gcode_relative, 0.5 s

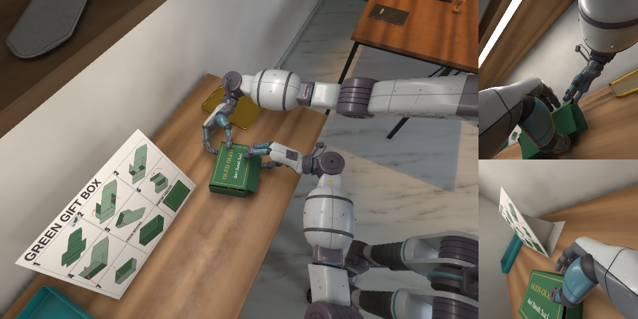R 726 -106 71, -66 71 -25, 73 52 -44, 40, tips 21 28 153, 30 88 154, 5 89 154. L 583 -122 59, 70 20 -68, -66 -19 -73, 67, tips 21 -14 153, 30 -101 154, 5 -102 155. Base. Camera 415 285 830, 26 -43 -87, -89 -46 -3

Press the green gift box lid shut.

T1 G91 G1 X18.9 Y0.2 Z12.8 A-9.3 B27.2 C-14.9 S40.3
T1 M100 (thumb) 1.2 -0.2 0.0
T2 G91 G1 X17.6 Y5.3 Z32.7 A-2.0 B7.0 C0.3 S65.5
T2 M100 (thumb) 0.0 -1.1 0.5
